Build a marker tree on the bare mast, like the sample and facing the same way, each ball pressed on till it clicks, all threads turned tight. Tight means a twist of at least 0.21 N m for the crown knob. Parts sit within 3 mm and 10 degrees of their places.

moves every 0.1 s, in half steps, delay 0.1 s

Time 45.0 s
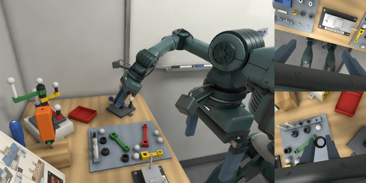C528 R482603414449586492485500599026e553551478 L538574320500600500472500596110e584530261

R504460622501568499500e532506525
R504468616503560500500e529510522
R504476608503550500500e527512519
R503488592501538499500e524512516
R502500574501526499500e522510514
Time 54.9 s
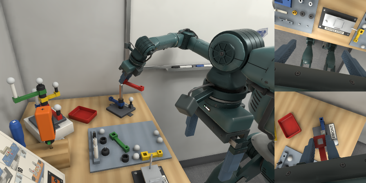C528 R487596450461586534565500576025e562552484 L538574320500600500472500596110e584530261

hold
hold
R491502511500498500500
R486506522
R486508522500498500500
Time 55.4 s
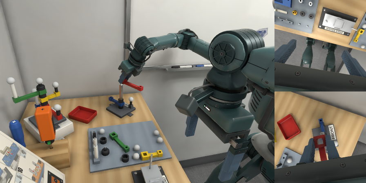C528 R486597451461586534565500576025e562553485 L538574320500600500472500596110e584530261

R491508514
R496512507
R499516501
R500518500
R500522500
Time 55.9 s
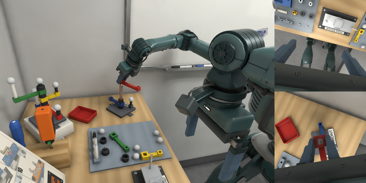C528 R484600454461586534565500576025e562554485 L538574320500600500472500596110e584530261

R500532500
R500546500
R500560500
R499568499
R499562499
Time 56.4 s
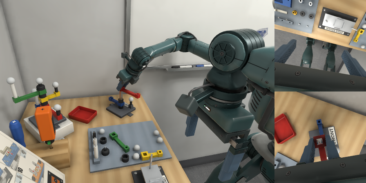C528 R484612454461585534565499576025e561556485 L538574320500600500472500596110e584530261

R500552500e490502493
R500536500
R499518499
hold
hold
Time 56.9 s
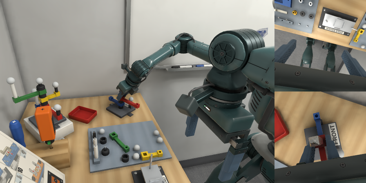C528 R484622454461585534565499576025e560557484 L538574320500600500472500596110e584530261

hold
R500504500500498500513
hold
R500502500500500500500
R500500500
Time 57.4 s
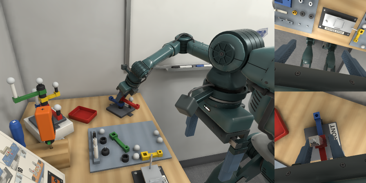C528 R484623454460585534564499576038e560557484 L538574320500600500472500596110e584530261

R503496497
R507488493
R514472486
R523458475
R525446454500494500500
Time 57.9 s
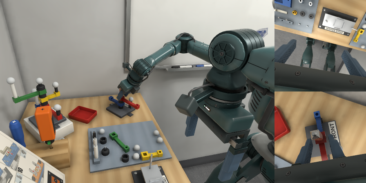C528 R487617451460585534564500576038e561556484 L538574320500600500472500596110e584530261

R519438428500486500500
R500448408501472499500
R478470394501456499500e457468464
R461498388499444499500e454474458
R451518389499438499500e454484455
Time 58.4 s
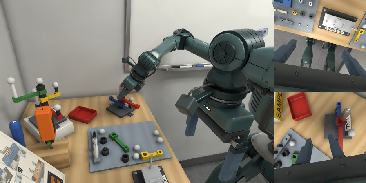C528 R485607426452585520538499593038e552550477 L538574320500600500472500596110e584530261

R449536393500434500500e457498458
R451550397499434501500e458504457
R458556407499440501500
R467558420499452501500
R477552436499464501500
